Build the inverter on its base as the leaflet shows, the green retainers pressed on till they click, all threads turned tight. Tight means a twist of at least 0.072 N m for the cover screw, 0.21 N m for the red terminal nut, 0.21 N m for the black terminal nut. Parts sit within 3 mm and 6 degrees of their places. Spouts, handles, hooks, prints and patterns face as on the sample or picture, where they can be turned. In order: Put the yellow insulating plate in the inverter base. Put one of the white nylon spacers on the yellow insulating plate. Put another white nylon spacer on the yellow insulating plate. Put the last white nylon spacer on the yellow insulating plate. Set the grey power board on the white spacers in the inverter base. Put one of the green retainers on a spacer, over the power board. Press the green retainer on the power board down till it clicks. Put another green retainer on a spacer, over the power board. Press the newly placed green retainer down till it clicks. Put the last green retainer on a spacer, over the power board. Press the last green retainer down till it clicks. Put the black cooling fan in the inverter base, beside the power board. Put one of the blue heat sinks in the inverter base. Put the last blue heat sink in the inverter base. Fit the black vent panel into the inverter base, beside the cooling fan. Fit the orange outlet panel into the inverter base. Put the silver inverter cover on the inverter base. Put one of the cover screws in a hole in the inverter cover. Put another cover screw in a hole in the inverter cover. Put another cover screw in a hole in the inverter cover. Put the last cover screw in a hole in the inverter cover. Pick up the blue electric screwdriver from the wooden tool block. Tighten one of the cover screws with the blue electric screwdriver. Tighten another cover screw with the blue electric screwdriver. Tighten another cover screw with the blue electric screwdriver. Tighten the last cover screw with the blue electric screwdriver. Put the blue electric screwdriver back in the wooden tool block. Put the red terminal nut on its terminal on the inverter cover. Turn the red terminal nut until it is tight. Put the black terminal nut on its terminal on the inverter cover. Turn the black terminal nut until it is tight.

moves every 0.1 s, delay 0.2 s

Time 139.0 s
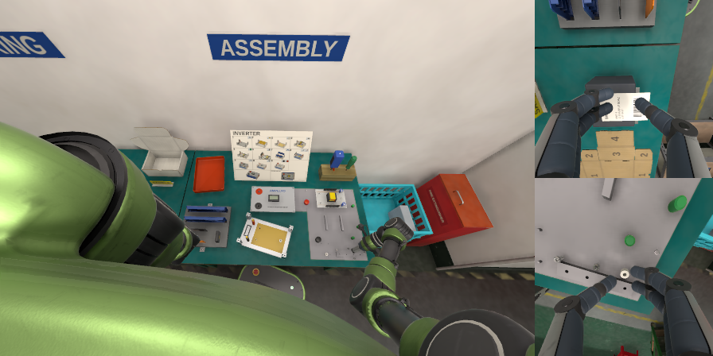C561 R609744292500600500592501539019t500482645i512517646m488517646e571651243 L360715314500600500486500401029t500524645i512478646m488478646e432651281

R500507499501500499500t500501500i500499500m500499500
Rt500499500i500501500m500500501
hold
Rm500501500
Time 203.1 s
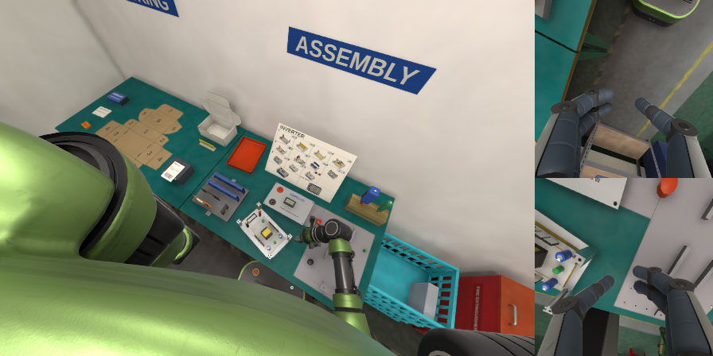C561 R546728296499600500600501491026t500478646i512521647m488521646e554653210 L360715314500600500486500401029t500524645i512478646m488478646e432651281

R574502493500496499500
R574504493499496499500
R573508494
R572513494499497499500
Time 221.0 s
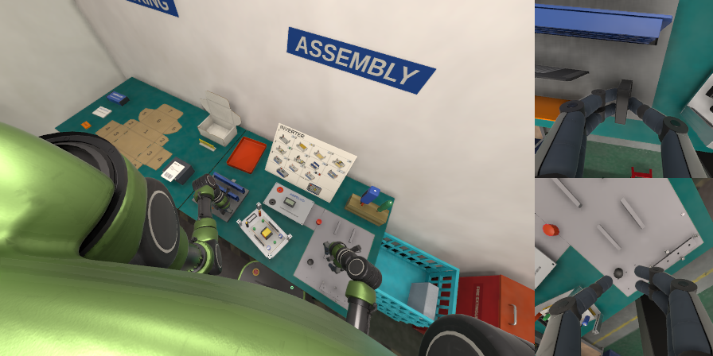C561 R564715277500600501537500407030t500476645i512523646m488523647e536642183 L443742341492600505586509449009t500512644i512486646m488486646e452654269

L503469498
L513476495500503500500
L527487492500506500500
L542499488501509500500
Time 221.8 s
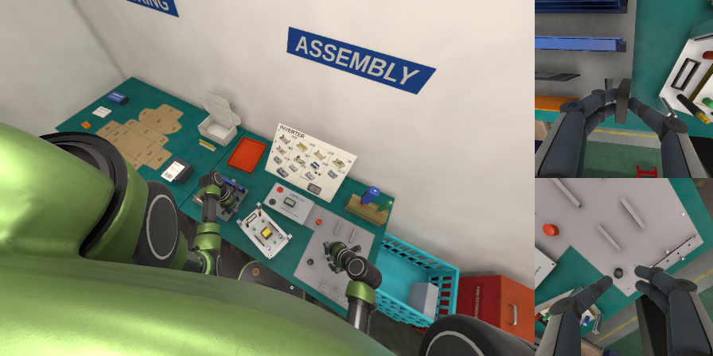C561 R564715277500600500537500407030t500476645i512523646m488523647e536642183 L455732338492599506581510442009t500512644i512486646m488486646e453654261

L545509486501510500500
L535507488501508500500
L525505492500506500500
L515503495
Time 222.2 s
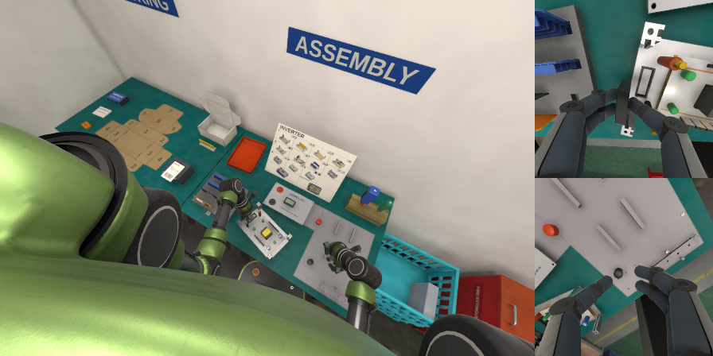C561 R564715277500600501537500407030t500476645i512523646m488523647e536642184 L473736333491599508573512432009t500512644i512486646m488486646e451654258

hold
hold
L500500499500500499500
hold
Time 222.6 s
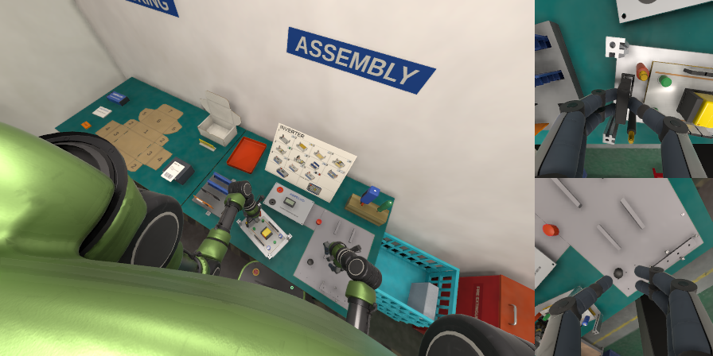C561 R564715277500600501537500407030t500476645i512523646m488523647e536642184 L479737331491599509569512429009t500512644i512486646m488486646e450654259

hold
L499501499
L499503499
L499505499
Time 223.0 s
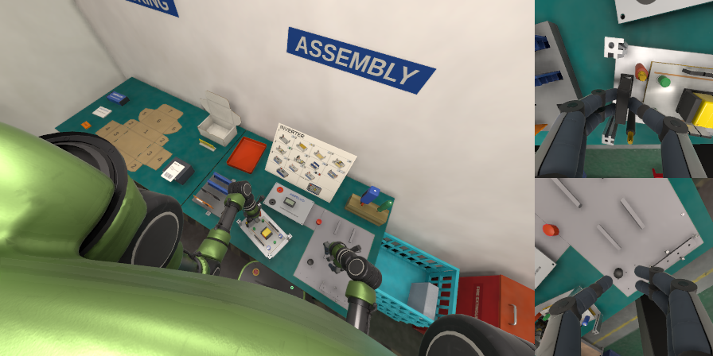C561 R564715277500600501537500407030t500476645i512523646m488523647e536642184 L479737331492599509569512429009t500512644i512486646m488486646e450654259

L500506500
L500507500
L500507500
L500508499
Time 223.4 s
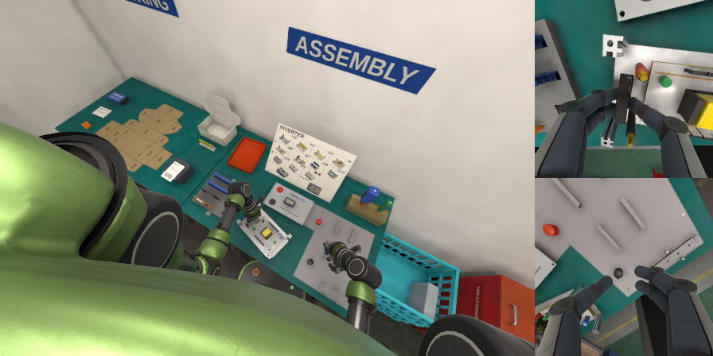C561 R564715277500600501537500407030t500476645i512523646m488523647e536642184 L479739330492599509569512429009t500512644i512486646m488486646e450654259

hold
L500503499
hold
L500501499500500499500t500482492m500517493
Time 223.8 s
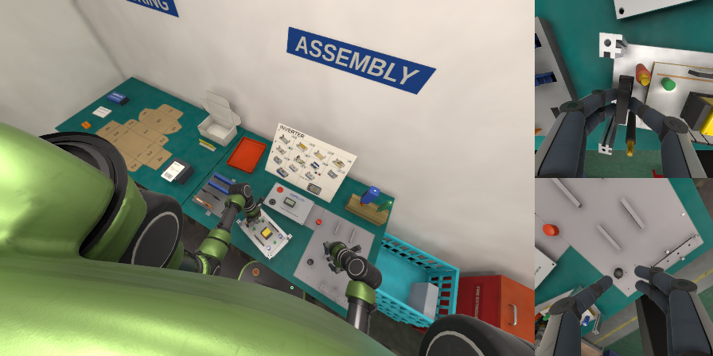C561 R564715277500600501537500407030t500476645i512523646m488523647e536642183 L479741330492599509569512429009t500512644i512486646m488486646e451654260

hold
L500500500500500500500
hold
hold
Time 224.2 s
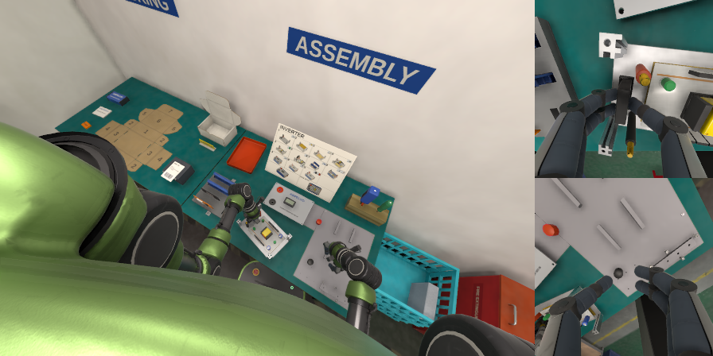C561 R564715277500600501537500407030t500476645i512523646m488523647e536642184 L479741331493599509569511429009t500512645i512486646m488486646e451654260

L500500499
hold
hold
Lt500483492m500516493
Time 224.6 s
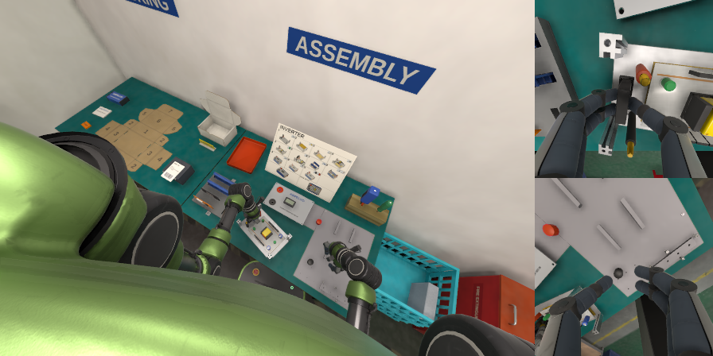C561 R564715277500600501537500407030t500476645i512523646m488523647e536642184 L479741331492599509569512428009t500512645i512486646m488486646e451654260

Lt500492497i500508497m500508497
Lt500501500i500500501m500500501
Lt500502500i500498500m500498500
Lt500502500i500497500m500497500
Lt500503499i500496499m500496499
Lt500506500i500495500m500495500
Lm500497500
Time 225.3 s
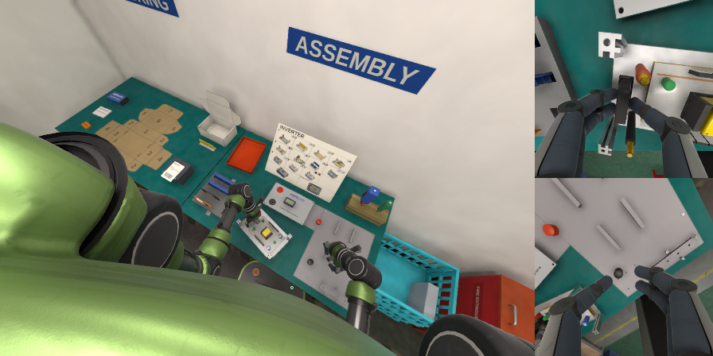C561 R564715277500600501537500407030t500476645i512523646m488523647e536642184 L479741330492599509569512429015t500515645i512484646m488483646e451654260

L500499500t500505501
L500493500m500499500
L500483500i500499500m500498500
L497475502500497499500t500503500i500498500m500497500
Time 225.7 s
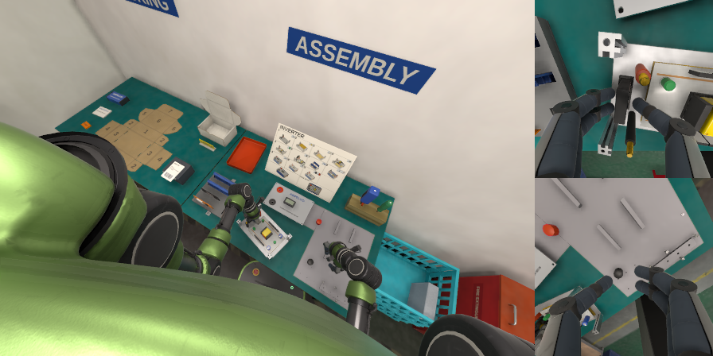C561 R564715277500600501537500407030t500476645i512523646m488523647e536642184 L479741330492599509569512429024t500521645i512480646m488480646e451654260

L492471506500491499500i500498500
L485473513500481499500
L477476520500471499500
L471483526500464500500
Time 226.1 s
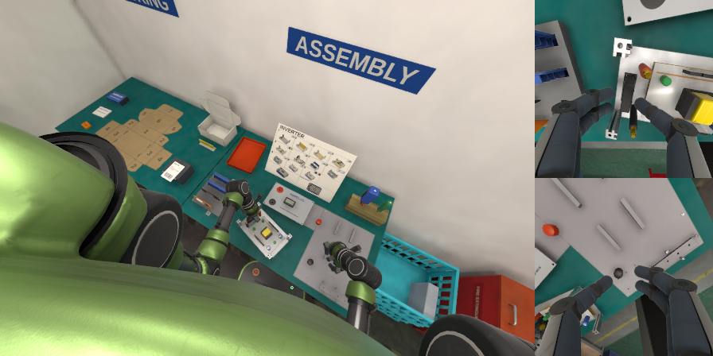C561 R564715277500600501537500407030t500476645i512523646m488523647e536642184 L478733332493599508573511433030t500524645i512478646m488477646e450654258

L468490529500460499500
L467496531500458499500
L466499530500457499500
L466499530500457500500
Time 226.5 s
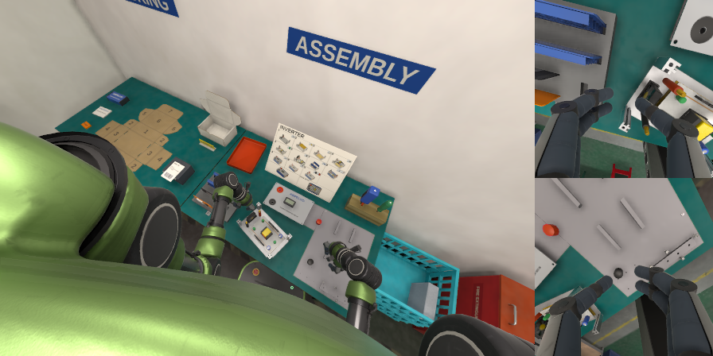C561 R564715277500600501537500407030t500476645i512523646m488523647e536642184 L469728340491599505594510467030t500524645i512477646m488477646e452654259

L466499530500458500500
L466500530501458500500
L466501530501458499500
L466503530501458499500
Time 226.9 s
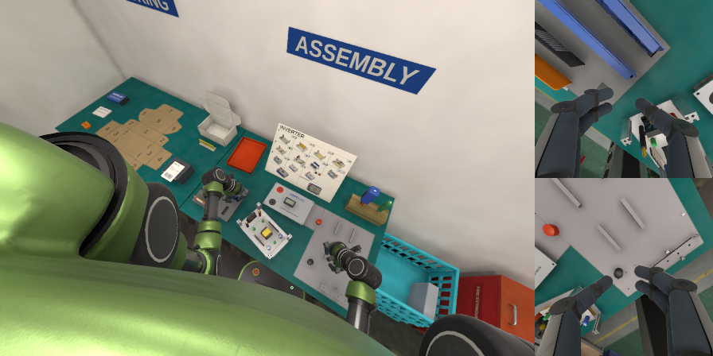C561 R564715277500600501537500407030t500476645i512523646m488523647e536642183 L457728350491600499598509516030t500524645i512477646m488477646e453654263

L466504530501458499500
L468505528500460500500
L472504525500464500500
L477503520500471500500
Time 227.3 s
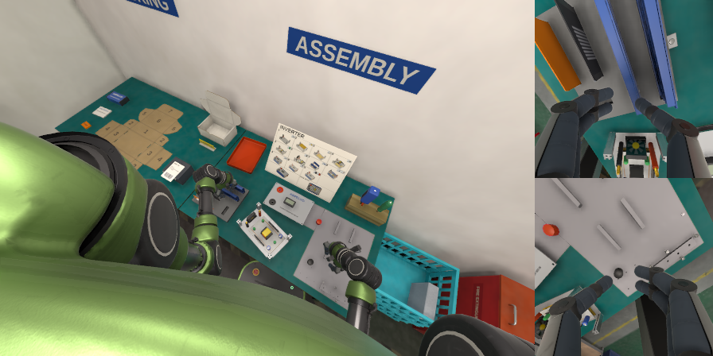C561 R564715277500600501537500407030t500476645i512523646m488523647e536642183 L446729361494600496579508560030t500524645i512477646m488477646e452654269

L483502516501478500500
L489501509501486500500
hold
L498500501
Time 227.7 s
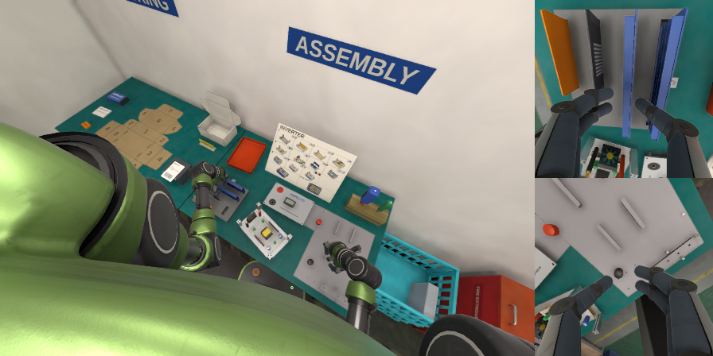C561 R564715277500600500537500407030t500476645i512523646m488523647e536642183 L439731367496600493556508583030t500524645i512477646m488477646e451654274

hold
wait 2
L501507500500499500500
L502515500t500497500i500502500m500503500
L502521500t500495499i500504499m500503499
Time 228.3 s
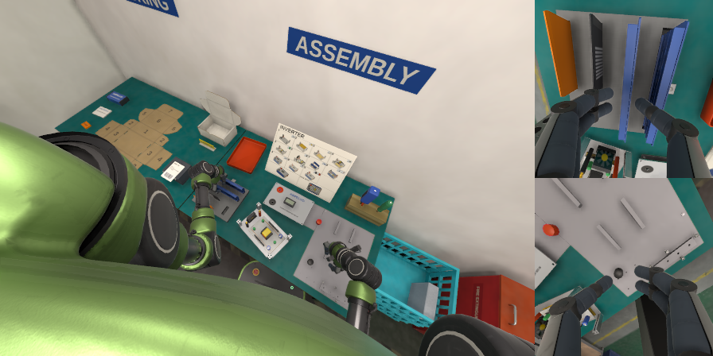C561 R564715277500600500537500407030t500476645i512523646m488523647e536642183 L438731368496600494552507585030t500524645i512477646m488477646e450654275

L502522500t500498500i500502500m500502500
L501519500t500495498i500504499m500504499
L500514500t500501501i500500501m500500501
L500508499500500501500t500496499i500503499m500502499
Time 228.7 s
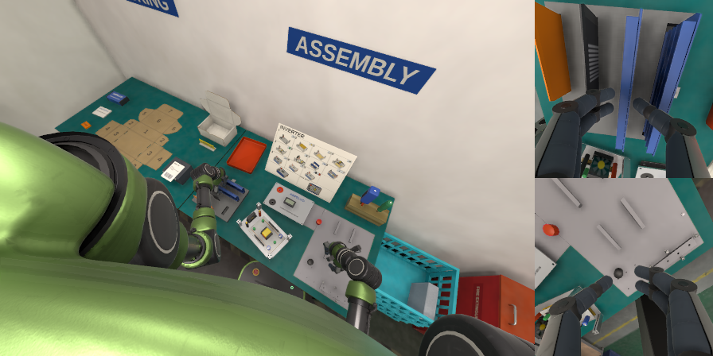C561 R564715277500600501537500407030t500476645i512523646m488523647e536642183 L438737369496600493552508585025t500521645i512480646m488479646e450654277

Lt500502501i500498501m500499501
hold
Lt500498501i500503501m500502501
L500500499i500505500m500505500
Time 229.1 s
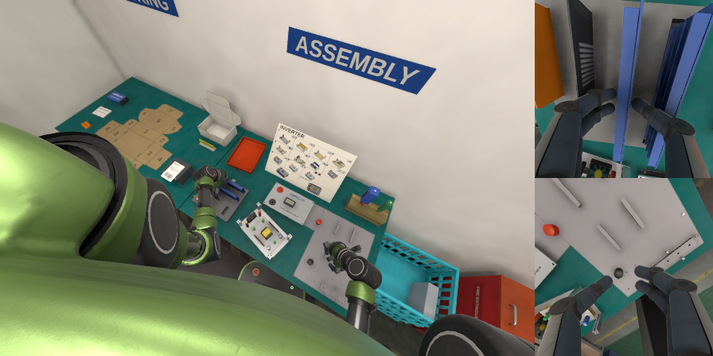C561 R564715277500600500537500407030t500476645i512523646m488523647e536642183 L438740369496600493551508585021t500519644i512481646m488481646e450654278

Lt500496500m500505500
Lt500495500i500506500m500505500
Lt500495500i500505500m500505500
Lt500501500i500505500m500505500
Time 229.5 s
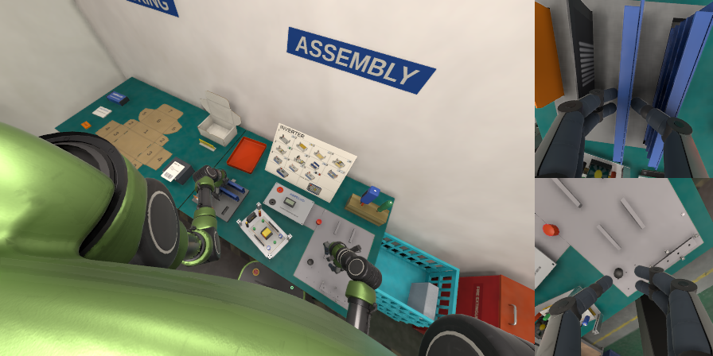C561 R564715277500600500537500407030t500476645i512523646m488523647e536642183 L438741369495600493551508585017t500517645i512484647m488484647e450654278

Lt500499500i500501500m500501500
Lt500488495i500509496m500508497
Lt500476489i500516493m500515493
Lt500470483i500522489m500521489
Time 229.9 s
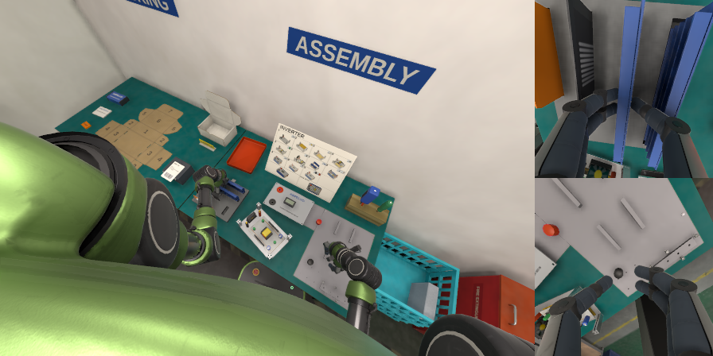C561 R564715277500600500537500407030t500476645i512523646m488523647e536642183 L438741369495600493551508585013t500517646i512487647m488487647e450654278

Lt500473484
Li500523489m500521490
Lt500474486
hold
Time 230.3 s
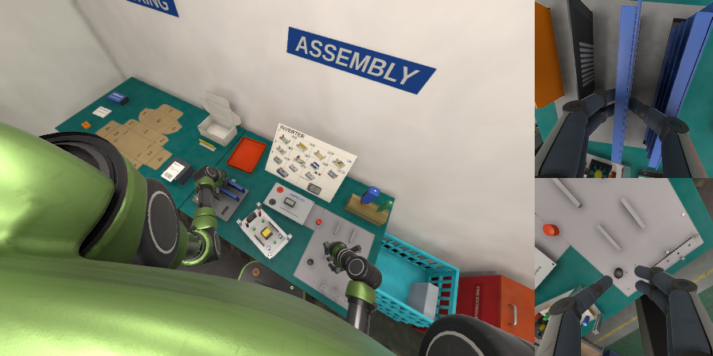C561 R564715277500600500537500407030t500476645i512523646m488523647e536642183 L438741369495600493551508585008t500513644i512488647m488488646e450654278

hold
L500490500
L500480500
L501469499
L503464497
L510465489500501500500
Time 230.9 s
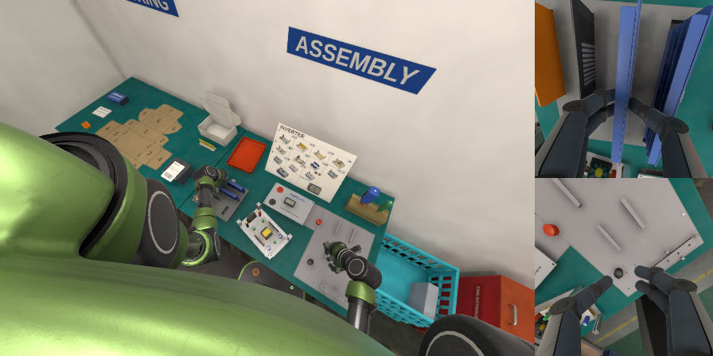C561 R564715277500600500537500407030t500476645i512523646m488523647e536642183 L438739369495600493551508585008t500513644i512488647m488488646e450654277

L519468478499503500500
L529470468499505501500
L536471460498506501500
L539473455498506501500
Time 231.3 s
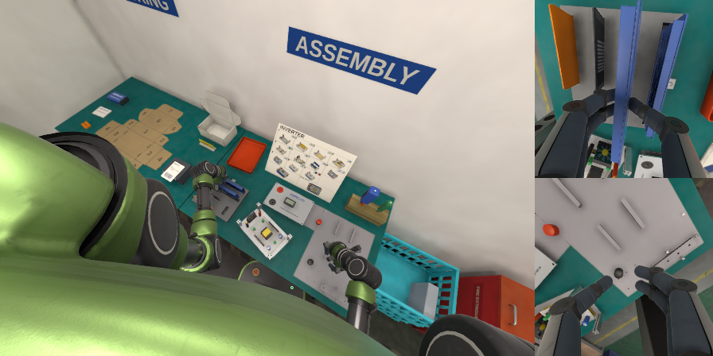C561 R564715277500600500537500407030t500476645i512523646m488523647e536642183 L441727366495600493552508585008t500513644i512488647m488488646e451654271

L540477451498506501500
L539483448498507501500
L538490446498507501500
L538495445498507501500t500475486i500523488m500522489
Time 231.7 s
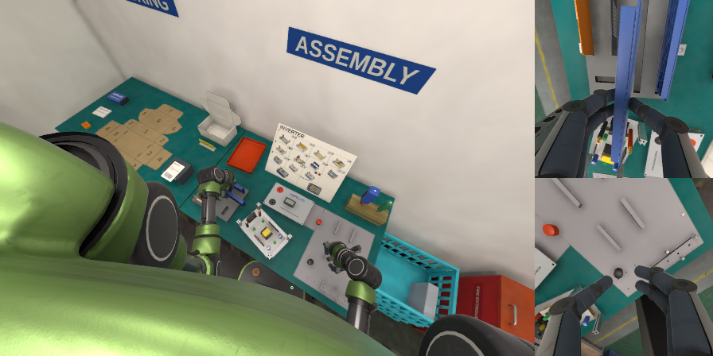C561 R564715277500600500537500407030t500476645i512523646m488523647e536642183 L453719352493599492558510581008t500513644i512488647m488488646e453654257

L537498444498506501500
L537499444498506501500
L536499444498506501500
L536499444498507501500
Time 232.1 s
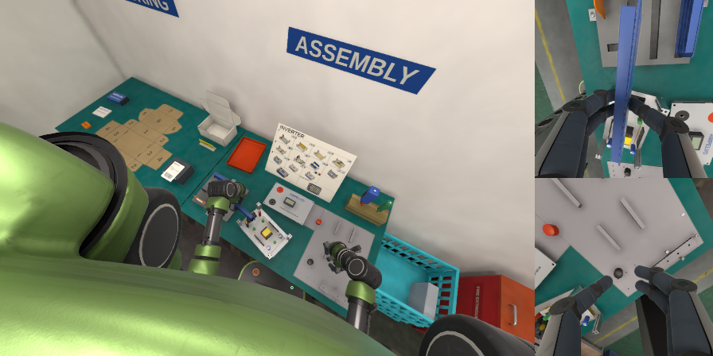C561 R564715277500600500537500407030t500476645i512523646m488523647e536642184 L466716334490599491564513576008t500513644i512488646m488488646e449651241

L534501445498507501500
L527506449499506500500
L519511456499504500500
L509514466
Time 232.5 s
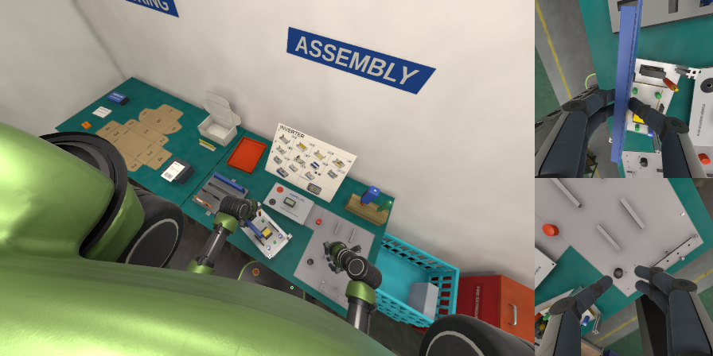C561 R564715277500600501537500407030t500476645i512523646m488523647e536642184 L478716316488599490569516570008t500513644i512488646m488488646e436646232

L503513476
L500509486
hold
hold
